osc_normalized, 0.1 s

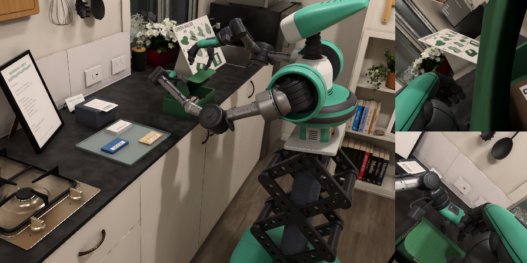R 501 21 1116, 23 3 -97, 96 18 24, 50, tips 15 14 124, 21 78 125, 4 80 125, -12 81 122, -27 83 110. L 641 -12 963, 12 -45 -89, -22 86 -46, 41, tips 15 -19 124, 21 -75 125, 4 -75 126, -12 -75 122, -28 -78 109. Base. Camera -172 1481 1631, 37 -81 -46, -90 -44 6

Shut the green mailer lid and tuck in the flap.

[-0.004, 0.001, -0.008, 0.022, -0.101, 0.002, -0.08, 0.000, 0.000, 0.000, 0.000, 0.000, 0.000, 0.000, 0.000, 0.000, 0.000, 0.000, 0.000, 0.000, 0.000, 0.000, 0.000, 0.000, 0.000, 0.000, 0.000, 0.000, 0.15, 0.000, 0.000, 0.000, 0.000, 0.000, 0.000, 0.000, 0.000, 0.000, 0.000, 0.000, 0.000, 0.000, 0.000, 0.000, 0.000, 0.000, 0.000]
